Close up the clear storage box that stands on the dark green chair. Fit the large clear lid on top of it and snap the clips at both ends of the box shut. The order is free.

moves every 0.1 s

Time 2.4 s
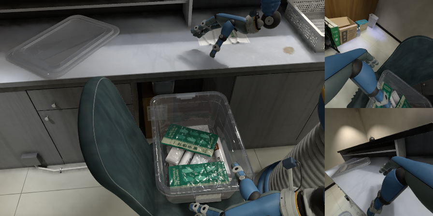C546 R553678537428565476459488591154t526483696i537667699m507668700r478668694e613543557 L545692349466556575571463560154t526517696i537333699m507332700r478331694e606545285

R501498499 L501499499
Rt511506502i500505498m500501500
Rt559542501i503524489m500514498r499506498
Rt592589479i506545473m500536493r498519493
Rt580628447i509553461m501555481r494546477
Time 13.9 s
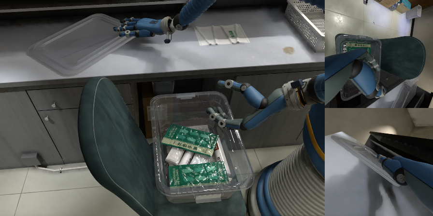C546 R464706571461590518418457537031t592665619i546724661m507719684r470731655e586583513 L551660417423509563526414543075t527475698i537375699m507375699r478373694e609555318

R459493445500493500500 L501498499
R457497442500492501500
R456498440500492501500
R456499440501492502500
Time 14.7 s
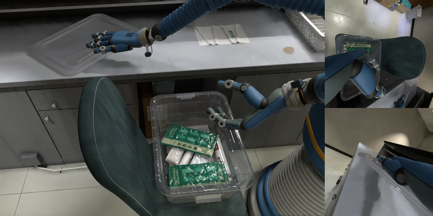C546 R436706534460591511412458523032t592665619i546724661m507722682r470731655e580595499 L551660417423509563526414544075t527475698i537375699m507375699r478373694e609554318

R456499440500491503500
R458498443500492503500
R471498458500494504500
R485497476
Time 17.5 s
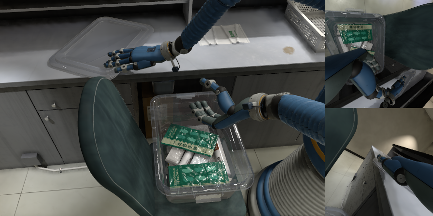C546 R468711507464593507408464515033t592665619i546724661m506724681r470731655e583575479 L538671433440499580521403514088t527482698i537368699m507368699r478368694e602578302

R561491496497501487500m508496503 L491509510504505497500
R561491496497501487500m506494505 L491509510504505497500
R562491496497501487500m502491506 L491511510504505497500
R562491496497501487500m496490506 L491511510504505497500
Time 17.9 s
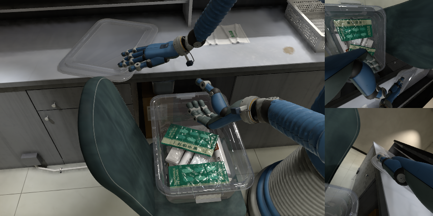C546 R487708507473596506405472517032t592665619i546724661m513723681r470731655e589562479 L535674437445497583519402509088t527482698i537368699m507368699r478368694e600584300

R562492496497501487500m490491506 L491511510504504497500
R562492497497502487500m489491505 L491510511504504497500
R562493497497502487500m489493505 L491511511503504497500
R562492497497502487500m494493505 L490512511503504498500
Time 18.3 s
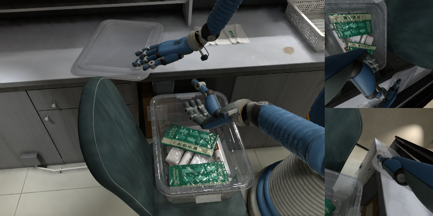C546 R505705506481598505404480518031t592665619i546724661m500721682r470731655e596551480 L531678440448495585516401503088t527482698i537368699m507368699r478368694e599591300

R562493497497501486500m501495504 L491513511503505497500
R562492497497501486500m509495504 L490513510503504497500
R562492497497501486500m511496503e522474511 L491513511503504497500
R563492496497502487500m511495503 L490513511503504497500
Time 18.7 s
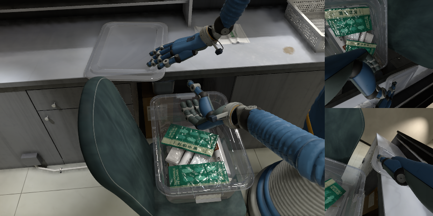C546 R524701506490599503403490520032t592665619i546724661m509723681r470731655e603541481 L528683444452493588513401499088t527482698i537368699m507368699r478368694e597597301

R562492494497501487500m509494503 L491514512503504497500
R562491492497501487500m504493505 L490513511503504498500
R560490489497500486500m497492506 L491514511503504498500
R560489486497500486500m489491507 L490514511503504498500
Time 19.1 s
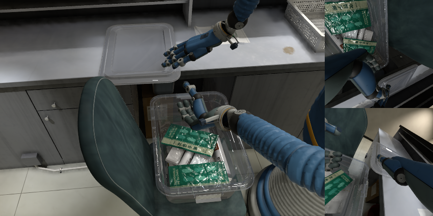C546 R543698504499600502402499521032t592665619i546724661m513723681r470731655e611532481 L525687448456491589510401495088t527482698i537368699m507368699r478368694e596604302

R559489483497499486500m489490507 L491514511503504497500
R558489482497499486500m489490507 L490514512503504497500
R555490482497499486500m493491506 L490514512503504497500
R551492483497499487500m499494504 L490514512503504497500
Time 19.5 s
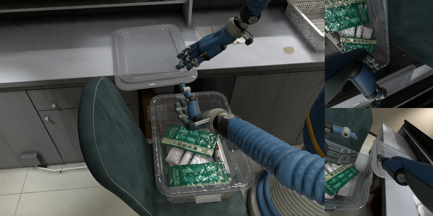C546 R560694499509600500402508520031t592665619i546724661m499719684r470731655e621524480 L522692452460489591506401490088t527482698i537368699m507368699r478368694e595611305

R540495487497499489500m507497502 L493511509
R526498491m511499500 L496506505
Rm511500500
Rm511499500
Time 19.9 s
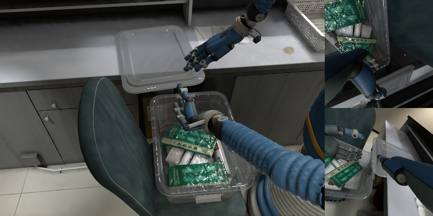C546 R567693497513599499403513519033t593665619i546724661m508723681r470731655e626521480 L520695454462488592505401489088t527482698i537368699m507368699r478368694e594616307

Rm509498501 L501499500500500500500
Rm505495504 L501498500
Rm497492506
Rm490492507 Lt500497500i500501500r500501500
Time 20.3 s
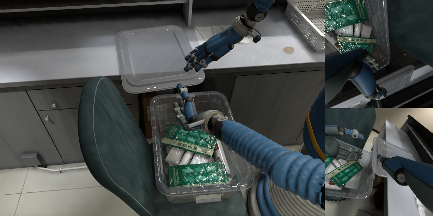C546 R568693497514599499403514519033t592665619i546724661m513724680r470731655e626520481 L520695454462488592505401489088t527482698i537368699m507368699r478368694e594616307

R494492499499499501500m489491507 L493501508501503500500t500493500i500505500m500504500r500505500
R479479499498500507500m489491507 L481505521501507500500
R468469499497503513500m491491506 L470508533502510501500i500505500m500504500r500505500
R462465499495506516500m499500500 L466509540502511501500t500497500i500505500m500504500r500505500
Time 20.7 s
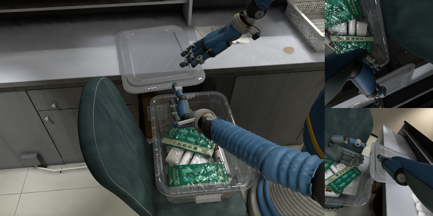C546 R560687496505600497402506520028t592665619i546724661m499714687r470731655e628519483 L514697461469486594504401487077t527475698i537374699m507372699r478373694e593618314

R468469498493510515500m505505496 L469507541501509501500t500497500i500505500m500504500r500505500
R475475497490514513500m507507495 L476504540t500497500i500505500m500504500r500505500
R481480497488517512500m505505496 L482500540500502501500t500497500i500504500m500504500r500505500
R484483497487518511500 L486499540t500497500i500504500m500504500r500505500
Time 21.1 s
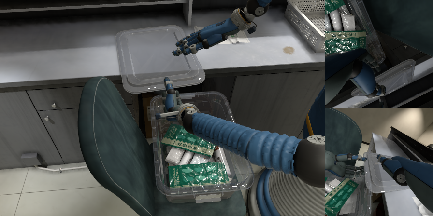C546 R551680495490599487406495534032t593665619i546724661m507721682r470731655e632517485 L506698474477485596503401485068t527472698i537380699m507377699r478380694e591624331

R485484497487518511500 L488498540t500497500i500504500m500504500r500505500
R484484497487518511500 L488498540t500497500i500504500m500504500r500505500
R484484496487518511500e492505505 L488498539t500497500i500504500m500504500r500505500e508514556
R485485496487518511500 L488498539t500497500i500504500m500504500r500505500e511517559
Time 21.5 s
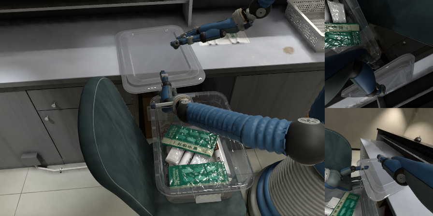C546 R545675494474594477416490554032t592665619i546724661m507722682r470731655e632517487 L502699487478485596503401485059t527469698i537385699m507382699r478386694e592627347

R486486496487518511500 L491498532t500496500i500504500m500504500r500505500e512516550
R487486495487518511500 L495497520i500504500m500504500r500505500e509512534
R488486495487518511500 Lt499496500i500504500m500504500r500505500
R489485495487517511500 Lt499496500i500504500m500504500r500505500
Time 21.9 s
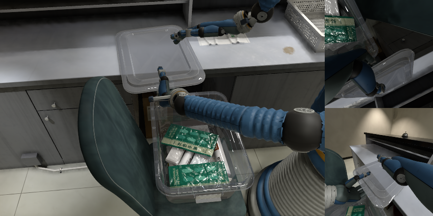C546 R540670492458586471430490571032t592665619i546724661m507722682r470731655e631518486 L499698494477485596503401485050t527464698i537390699m507387699r478392694e594630358

R491486495487517511500 Lt500496500i500504500m500504500r500505500
R492486495487517511500 Lt500496500i500504500m500504500r500505500
R495489496489514509500 Lt500496500i500504500m500504500r500505500
Lt500496500i500504500m500504500r500505500
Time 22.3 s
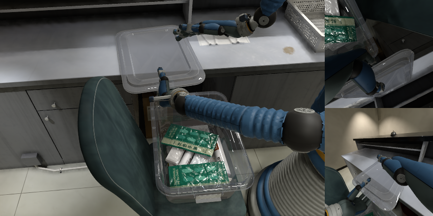C546 R536666491444577470446493584032t592665619i546724661m507722682r470731655e629519486 L499698494476485596504401485040t526460698i537395699m507393699r478399694e594630358

Lt500496500i500504500m500504500r500505500
Lt500496500i500504500m500504500r500505500
R500498499 Lt500496500i500504500m500504500r500505500
L502498499t500496500i500504500m500504500r500505500
